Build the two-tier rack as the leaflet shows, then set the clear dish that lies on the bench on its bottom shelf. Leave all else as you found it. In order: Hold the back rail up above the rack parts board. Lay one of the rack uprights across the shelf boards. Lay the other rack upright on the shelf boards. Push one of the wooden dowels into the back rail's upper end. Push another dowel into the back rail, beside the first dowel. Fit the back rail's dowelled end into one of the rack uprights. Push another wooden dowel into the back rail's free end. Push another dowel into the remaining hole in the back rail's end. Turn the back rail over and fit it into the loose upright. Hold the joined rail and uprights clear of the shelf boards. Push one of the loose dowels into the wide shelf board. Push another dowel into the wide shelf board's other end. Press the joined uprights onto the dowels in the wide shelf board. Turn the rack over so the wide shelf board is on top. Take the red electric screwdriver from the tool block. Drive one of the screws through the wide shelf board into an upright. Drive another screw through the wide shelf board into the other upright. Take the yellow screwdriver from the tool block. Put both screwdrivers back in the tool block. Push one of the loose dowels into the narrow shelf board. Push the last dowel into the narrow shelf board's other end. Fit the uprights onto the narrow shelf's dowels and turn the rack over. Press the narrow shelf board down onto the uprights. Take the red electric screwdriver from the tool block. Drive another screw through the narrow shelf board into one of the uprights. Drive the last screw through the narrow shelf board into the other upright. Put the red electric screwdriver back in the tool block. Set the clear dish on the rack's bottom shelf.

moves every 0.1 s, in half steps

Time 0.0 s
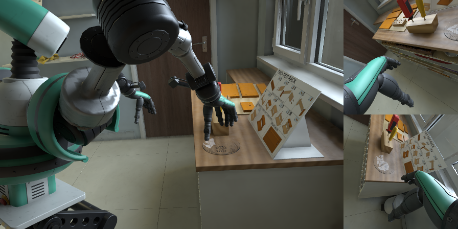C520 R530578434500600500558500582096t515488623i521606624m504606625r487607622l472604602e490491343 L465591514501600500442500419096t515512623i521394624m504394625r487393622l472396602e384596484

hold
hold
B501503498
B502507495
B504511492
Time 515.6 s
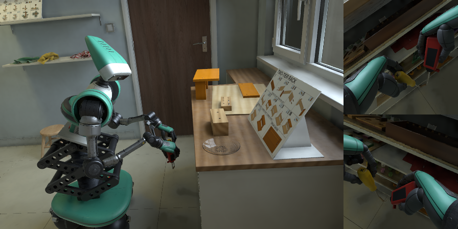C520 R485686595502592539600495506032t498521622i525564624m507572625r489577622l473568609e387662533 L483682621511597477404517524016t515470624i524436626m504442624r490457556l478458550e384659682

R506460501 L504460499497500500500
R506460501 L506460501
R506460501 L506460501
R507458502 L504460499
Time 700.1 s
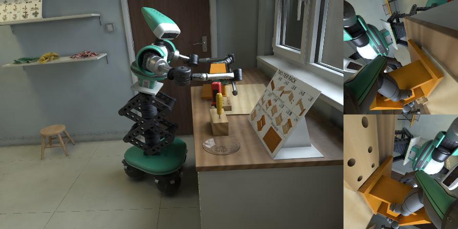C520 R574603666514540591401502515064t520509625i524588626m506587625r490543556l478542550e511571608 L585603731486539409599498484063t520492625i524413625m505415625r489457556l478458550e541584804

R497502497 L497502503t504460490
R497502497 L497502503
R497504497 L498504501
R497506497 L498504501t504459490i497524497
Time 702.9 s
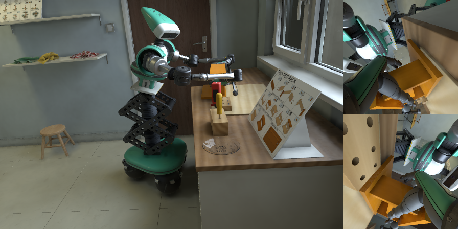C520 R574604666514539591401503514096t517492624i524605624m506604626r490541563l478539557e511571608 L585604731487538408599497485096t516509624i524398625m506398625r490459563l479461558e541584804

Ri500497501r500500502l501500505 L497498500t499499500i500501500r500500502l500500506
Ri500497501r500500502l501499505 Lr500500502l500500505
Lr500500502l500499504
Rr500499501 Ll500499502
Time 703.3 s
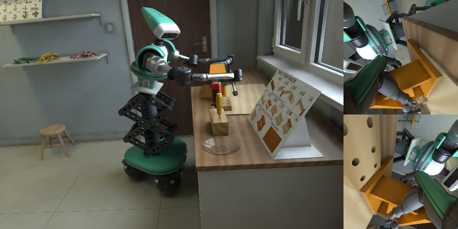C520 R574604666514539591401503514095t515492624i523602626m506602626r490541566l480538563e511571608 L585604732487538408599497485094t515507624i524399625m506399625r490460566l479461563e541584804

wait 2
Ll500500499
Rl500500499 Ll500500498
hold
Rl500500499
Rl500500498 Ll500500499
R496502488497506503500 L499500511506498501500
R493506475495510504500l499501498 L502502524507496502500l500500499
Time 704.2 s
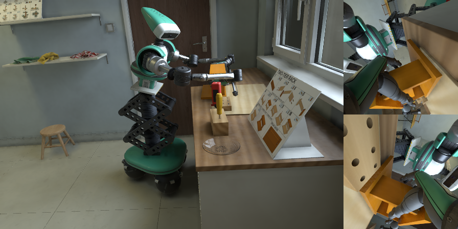C520 R573604665515540590401503515095t515492624i523602626m506602626r490540566l479538561e511571608 L585604732487539409599498485094t515507624i524399625m506399625r490460566l479461561e541584804

R491502463497512503500 L502500537506492501500l500500499
R490496459500514500500 L503496542502488499500
R489492458500518500500 L504492543500482500500
R489488460500522500500l501500500 L503488542500476500500
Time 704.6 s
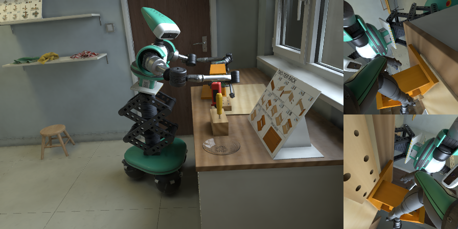C520 R572604657524541588403502526095t515492624i523602626m506602626r490540566l478539560e504571602 L586603740495541409600498494094t515508624i524399625m506399625r490460566l479461560e537583811

R490486462500524500500 L500486538500476500500
R491488466500522500500 L500486536500478500500
R492490471500520500500 L501488530500480500500
R493490475500518500500 L503492526500482500500
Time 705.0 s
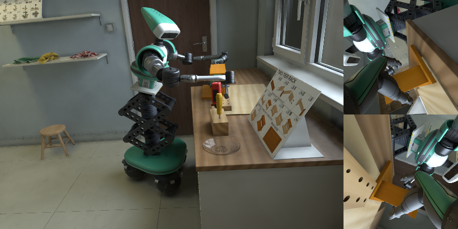C520 R570602649538541583409502541095t515492624i523602626m506602626r490540566l479539560e494569596 L587601748511541409599498511094t515508624i524399625m506399625r490460566l479461560e530581820

R495494484 L501494517
hold
L500498500
hold
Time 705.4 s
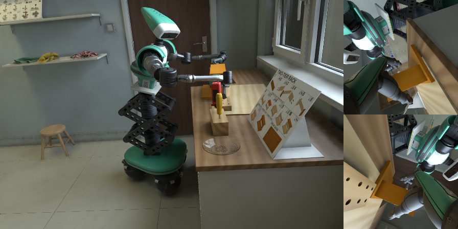C520 R570601647542541581411502545095t515492624i523602626m506602626r490540566l479539560e491568595 L587600750514541410599498515094t515508624i524399625m506399625r490460566l479461560e528580822

R499498498
hold
R500498500 L500500500
L500502500
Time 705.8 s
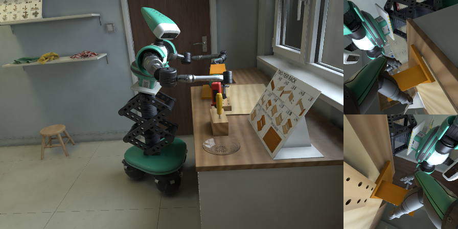C520 R570601647542541581411502545095t515492624i523602626m506602626r490540566l479539560e491568595 L587600750514541410599498515094t515508624i524399625m506399625r490460566l479461560e528580822

L500502500
hold
hold
hold
R500492500 L500490500500498497500
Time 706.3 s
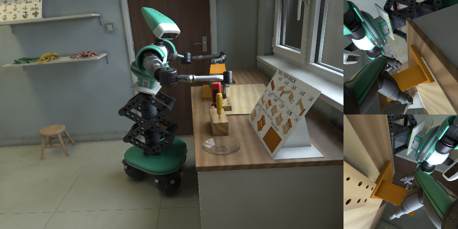C520 R570601647542541581411502545095t515492624i523602626m506602626r490540566l479539560e492568595 L587601750514541410599498515094t515508624i524399625m506399625r490460566l479461560e528581822

R498478501500502497500e495490504 L498478501e496482498
R497462500e492478509 L498462501e495468491
R497450500e496466514 L497450500e496456485
R497448500e500464516 L496448501500500500500e497454487
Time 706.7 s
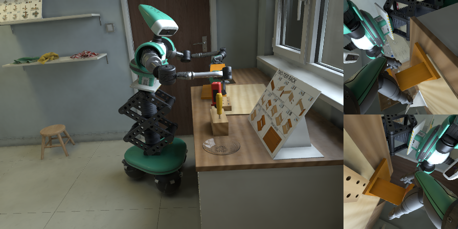C520 R570594647543540581411503546095t515492624i523602626m506602626r490540566l479539560e490564596 L587593750515541410599497516094t515508624i524399625m506399625r490460566l479461560e527575821

R500446500e498462514 L500446500e496450488
R500450500e500460513 L500452500e496452488
R500456500e500460513 L499456498e497454487
R498458501e501462514 L500458500e497454487
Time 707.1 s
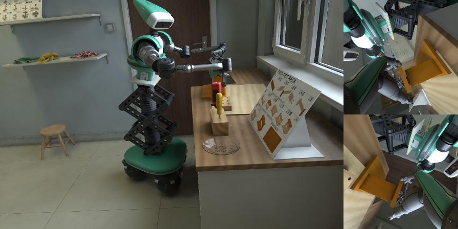C520 R570583647543541581411503546095t515492624i523602626m506602626r490540566l479539560e490555599 L587582750516540410599497516094t515508624i524399625m506399625r490460566l479461560e526564818

R498458501e501460514 L500460500e497452487
R500460500e501458514 L500460500e496452488
R500460500e501458514 L499460498e498452488
R500460500e501460514 L500460500e498452488
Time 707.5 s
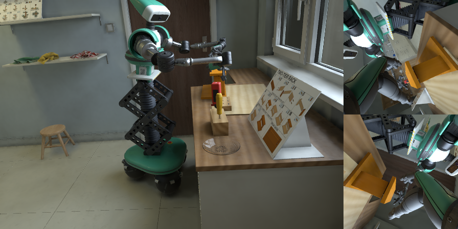C520 R570574647543541581411503546095t515492624i523602626m506602626r490540566l479539560e490547602 L587573750515540410599497516094t515508624i524399625m506399625r490460566l479461560e526554816

R500458500e501460514 L500458500e498452488
R500458500e503460516 L500458500e498452488
R500458500e504458515 L500458500e498452488
R500462500e504460515 L500462500e500454487
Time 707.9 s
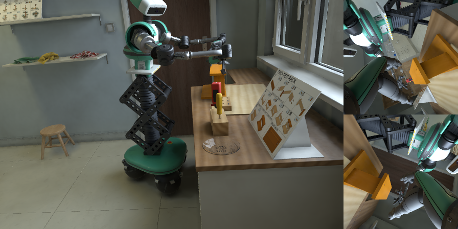C520 R570565647543540581411503546095t515492624i523602626m506602626r490540566l479539560e491538606 L588564750516540410599497516094t515508624i524399625m506399625r490460566l479461560e525544813

R500472500498500501500e504464517 L500472500500500503500e499456486
R501486502e504478515 L500486500e500472490
hold
R500502500501500502500
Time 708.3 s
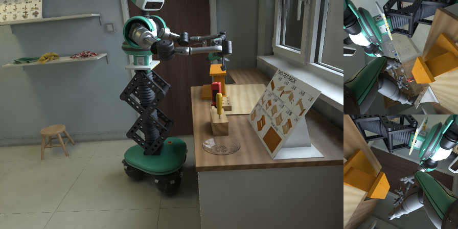C520 R570561647543541581411503546095t515492624i523602626m506602626r490540566l479539560e492533608 L587561750515540410599498516094t515508624i524399625m506399625r490460566l479461560e525538811

hold
hold
hold
Lt502499501i500499500
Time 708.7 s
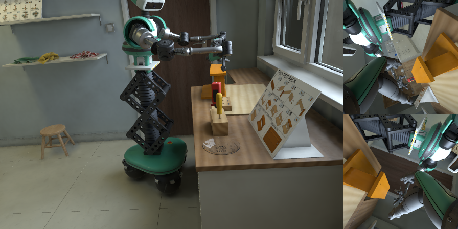C520 R570561647542541581411502546095t515492624i523602626m506602626r490540566l479539560e492533608 L588561750515541410599498516094t515508624i524399625m506399625r490460566l479461560e525538811

Lt524486502i501489496m500494500r500501504
Lt551456492i501477489m500477496r499496528l500501509
Lt555429473i502469481m499461487r495459553l494485536
Lt526417456i502473479m498464484r493406533l484445541
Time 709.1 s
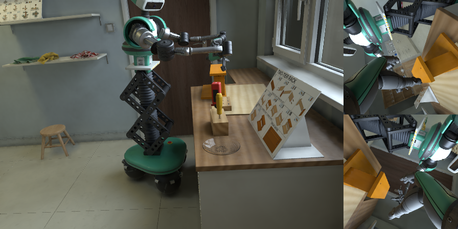C520 R570561647542541581411502546095t515492624i523602626m506602626r490540566l479539560e492533608 L588561750515541410599498516077t568466616i525375614m506374621r489453600l479461576e525538811

Lt489431458i501484486m498478487r494404500l479420513
Lm499488490r498446482l486438491
Lt487484489i500495495m500493493l496474486
Lt493495497m500497496r500493493l501492492
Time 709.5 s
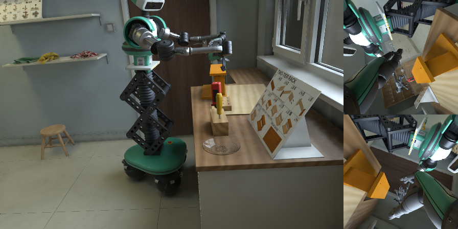C520 R570561647542541581411502546095t515492624i523602626m506602626r490540566l479539560e492533608 L588561750515541410599498516030t559398575i526358599m504348604r483362604l459383591e525538811

Rt502502500i500501499 Lt496498499m500499498r499494494l501495494
Rt526518502i501509496m500506499r500499503 Lt497499501m500499498
Rt553546491i502526486m499522496r499505528l500498509 Ll500498498
Rt554572472i503535478m499533491r495542553l494514536 Lt500499500r500499499
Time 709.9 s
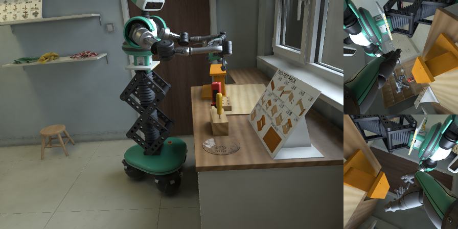C520 R570561647542541581411502546086t546511625i524613620m506611625r490538575l479538562e492533608 L588561750515541410599498516030t556397575i527356597m504347602r482356598l460378585e525538811

Rt523583455i502530477m498538482r494587538l485554541
Rt490566460m499523486r494596499l479577516 Lt501500499
Rt479536478i500506493m499513489r497556482l487562492
Rt485514493m500508492r500517488l495529486 Lt499500500
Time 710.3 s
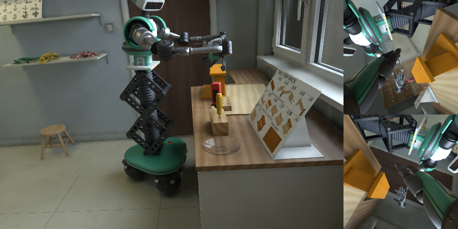C520 R570561647542541581411502546032t564598577i526643598m505648607r483637605l460611596e492533608 L588561750515541410599498516030t556396574i527356597m504347602r482355597l460377585e525538811

Rt491505498r500508492l501509492 Lt499500500
R501500502501504502500t495503499r500506494l500506494 L500502497500496503500
R506506508506514511500 L502506493497486513500
R510512512511524520500t499501499 L506512488496476521500
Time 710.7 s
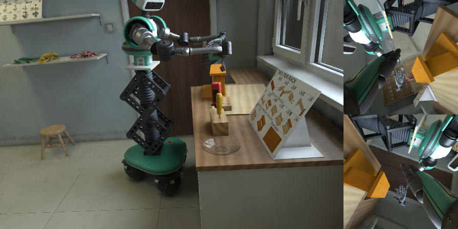C520 R571562648545541580413498550030t556604575i526643597m505654602r483644598l460622586e491534608 L588561749518541410598502520030t555396574i527356597m504347602r482355597l460377585e524539812

R511516517513532526500 L506516482494468528500
R515518519515540529500t501500500 L508518478492462532500
R518520522518544532500t501500500 L508518475492456535500
R519520523519546533500 L510520474492454538500
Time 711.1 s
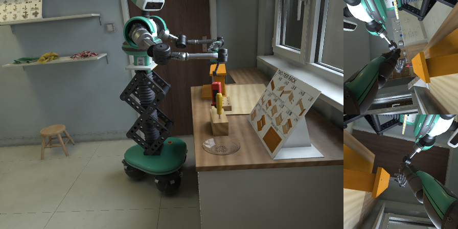C520 R575566651556543570433475570030t556604574i526643597m505654602r483644598l460623585e485538606 L590565745532543415586525545030t555396574i527356597m504347602r482355597l460377585e519543815

R517520525520548535500t499500500 L510522474491452540500
R517520525522548534500t501500500 L510522474491452540500
R520520525522548534500t499500500 L511520473490452539500
R520520525520548535500 L511520473490452539500
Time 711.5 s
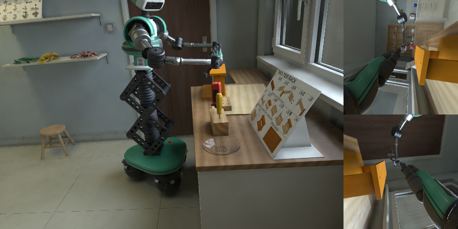C520 R579570656566550556469450581030t556604574i526643597m505654602r483644598l460623585e476542603 L593570739545550426555550568030t555396574i527356597m504347602r482355597l460377585e511547820

R522520524520548535500t499500500 L513520472490452539500
R521522526520548535500 L513520472492450538500
R523522525520548535500 L513518472493450539500
R523518525520548535500 L513518472491452540500
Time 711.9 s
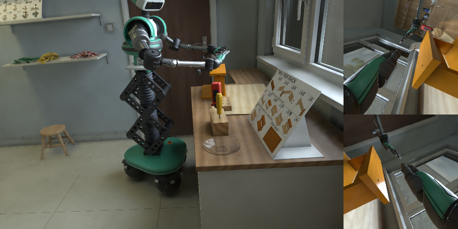C520 R584575661568561540513436576030t555604574i526643597m505654602r483644598l460623585e472543602 L596575734552562441511563577030t555396574i527356597m504347602r482355597l460377585e506548824

R522518524519548533500 L513518472492454538500
R522518524518546532500 L513518472492456535500
R522516524517542530500 L514514473491458533500
R520514522515540529500 L513512474492460532500
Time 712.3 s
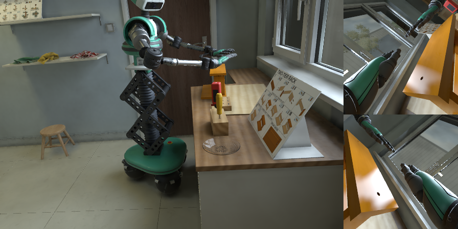C520 R589580665563573528551435556030t555604574i526643597m505654602r483644598l460623585e474541602 L599580728550573454469565569030t555396574i527356597m504347602r482355597l460377585e509543825

R519512518513536526500 L511512478494464528500
R517512515513532523500 L510512484494468525500
R514510514512528521500 L509512485496472524500
R509508511508522517500 L508508488497478518500
